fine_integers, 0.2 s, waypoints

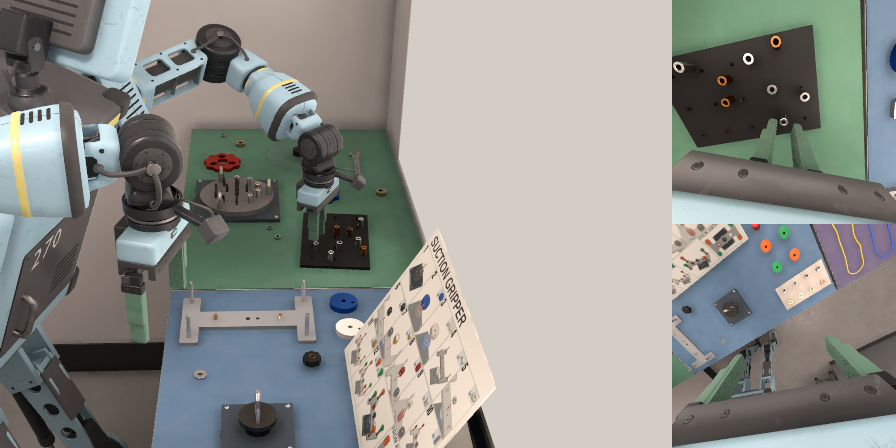R 436 -345 390, 0 0 -100, 0 -100 0, 110. L 450 442 56, 0 0 -100, -19 -98 0, 21. Base. Camera 833 -1208 1047, -18 85 -50, 97 23 4
43588,-34470,39023,31414,-3,4,11000,44985,44213,5633,-31235,3005,69,2087,0,0,0

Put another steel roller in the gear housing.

43558,-34493,38988,31419,-6,-10,11000,44934,44234,5361,-31238,3010,15,2087,-17,20,0
